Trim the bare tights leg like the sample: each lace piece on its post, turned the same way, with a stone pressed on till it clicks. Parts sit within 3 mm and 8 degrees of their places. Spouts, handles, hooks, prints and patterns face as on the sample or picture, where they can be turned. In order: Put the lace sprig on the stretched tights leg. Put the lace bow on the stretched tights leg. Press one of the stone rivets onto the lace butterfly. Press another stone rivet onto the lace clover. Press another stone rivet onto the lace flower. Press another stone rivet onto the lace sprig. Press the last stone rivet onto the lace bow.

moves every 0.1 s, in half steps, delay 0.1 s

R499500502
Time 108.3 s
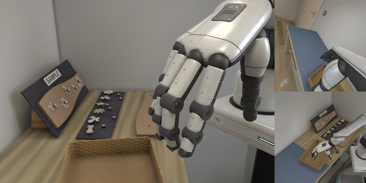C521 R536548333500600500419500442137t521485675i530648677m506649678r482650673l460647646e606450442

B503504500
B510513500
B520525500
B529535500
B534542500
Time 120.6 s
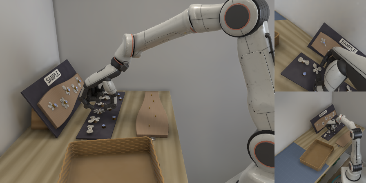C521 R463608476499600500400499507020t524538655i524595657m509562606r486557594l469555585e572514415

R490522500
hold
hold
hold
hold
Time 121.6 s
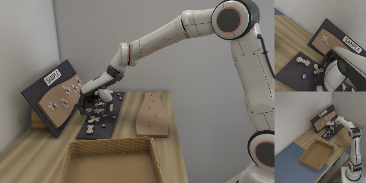C521 R459615477498600501400498507020t524538655i524595657m509562606r486557594l469555585e569516417

R501514498
R500510500
R500506500
hold
hold
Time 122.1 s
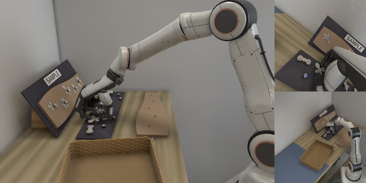C521 R459619477498600500400498507020t524538655i524595657m509562606r486557594l469555585e568516418

hold
Rt501504500i501495500
hold
Rt500504500i500495500
Rt500503500i500497500
hold
Rt500502500
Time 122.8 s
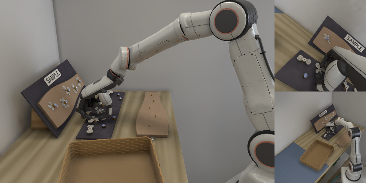C521 R459619477498600500400498507013t524542655i525590657m509562606r486557594l469555585e568516418

Rt500499499i500498499
Rt500500499i500497499m500500497r500500497l501500497
Rt500499500i500499500m499500500r500499500l501500500
Rt500502500i500498500m500500498r500500499l501500499
R501496498t500503500m500500497r500501497l500501498
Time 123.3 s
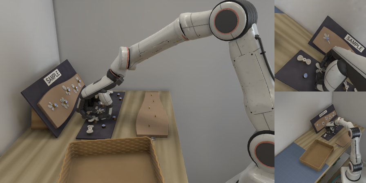C521 R459619477498600500400498507010t524543654i525587656m509562604r486557592l470555583e568516418

R501494498i500498499m500500495r500500496l500500496
R501490498m500500496r500500496l500500496
R501486498m500500497r500501497l500501498
R501482498i500501500m500500499r500501499
R501482498m500500501r500501501l501500501
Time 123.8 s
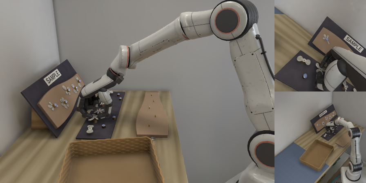C521 R459617477498600500400498508007t524546654i525586656m509562599r486557588l469556579e568516418

R501484498m500500502l501499502
R502488497m500500503r500500502
R501492498i500501500l500500502
R501496498t500499500m500500502r499499502
Rm500500502
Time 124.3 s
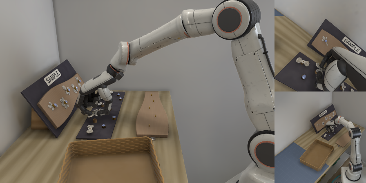C521 R459614477498600500400498507007t524546654i525587656m509562601r486558590l470556581e569515417

hold
Rr500500501l501500501
R503494500t500501500i500499500l501500500
R503488500m500500499r500500499
R512482504m500500498r500501498l500500498
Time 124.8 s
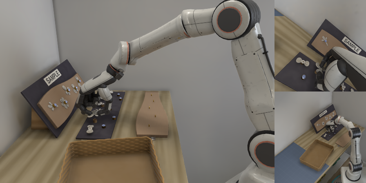C521 R459613477498600500400498507008t524545654i525588656m509561603r486557592l470556583e569515417

R525478510500502500500i500499500m500500497r500501497
R542474518500504500500
R556476526500506500500m500501500r500500499
R571476536500508500500t500499500i500501500m500500501r500500501
R583478540500508500500m500500502l501500501
